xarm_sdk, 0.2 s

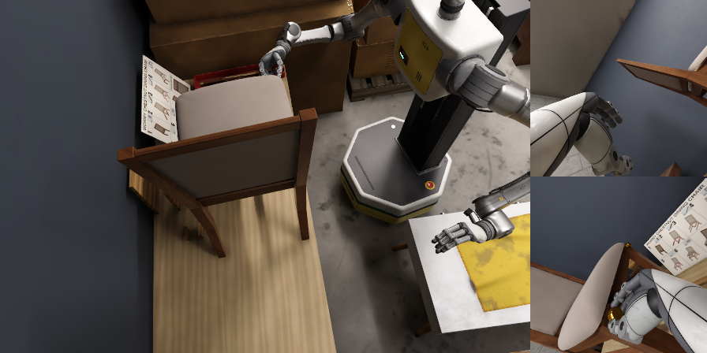R 565 -217 398, 16 99 1, 98 -16 -15, 18, tips 16 32 134, 26 67 135, 6 67 135, -11 45 61. L 314 578 345, 96 12 -27, -28 12 -95, 59, tips 12 -13 134, 25 -89 135, 6 -89 135, -11 -89 131. Base. Camera 825 748 1598, -6 -44 -90, -93 34 -10
right.set_servo_cartesian([565.4, -216.8, 397.7, -86.5, -81.4, -12.9])
right.set_gripper_position(151)
right.move_thumb(15.6, 32.4, 133.8)
right.move_index(25.7, 66.8, 135.3)
right.move_middle(5.8, 67.4, 135.2)
right.move_ring(-11.0, 45.2, 61.2)
left.set_servo_cartesian([313.8, 577.8, 344.8, -105.7, 8.7, -85.0])
left.set_gripper_position(487)
left.move_thumb(12.4, -13.2, 134.2)
left.move_index(24.9, -88.9, 135.5)
left.move_middle(6.4, -88.7, 135.4)
left.move_ring(-11.3, -89.5, 131.5)
base.move(0.0, 0.0, 0.0)

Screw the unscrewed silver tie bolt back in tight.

right.set_servo_cartesian([565.5, -216.4, 398.1, -89.5, -56.5, -9.4])
right.set_gripper_position(29)
right.move_thumb(18.6, 67.4, 118.8)
right.move_index(22.6, 48.7, 128.3)
right.move_middle(5.9, 49.8, 126.7)
right.move_ring(-11.0, 45.5, 60.6)
left.set_servo_cartesian([313.8, 577.4, 345.1, -105.7, 8.7, -85.0])
left.set_gripper_position(489)
left.move_thumb(12.8, -12.9, 134.4)
left.move_index(24.9, -89.1, 135.5)
left.move_middle(6.3, -88.5, 135.4)
left.move_ring(-11.3, -89.6, 130.9)
